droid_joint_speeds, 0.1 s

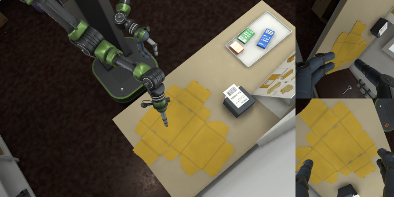R joints -17 36 60 -28 -67 -134, 717 -75 1057, 0 0 -100, -91 42 0, 126, tips 0 -75 146, 12 74 147, -12 74 147. L joints -49 -23 107 -86 -66 -62, 432 79 1013, 74 -5 -68, 60 51 62, 39, tips 0 29 145, 12 -28 147, -12 -28 147. Torso joints 816. Base. Camera 1072 -209 2334, -33 8 -94, 61 78 -14

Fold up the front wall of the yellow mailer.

[0.00, 0.00, -0.01, 0.00, 0.00, 0.00, 0.00, 0.000, 0.000, 0.000, 0.000, 0.000, 0.000, 0.000, 0.000, 0.000, -1.25, -0.12, -0.25, -0.74, -0.85, -0.29, 0.69, 0.000, 0.000, 0.000, 0.000, 0.000, 0.000, 0.000, 0.000, 0.000, 0.000, 0.000, 0.000, 0.00]
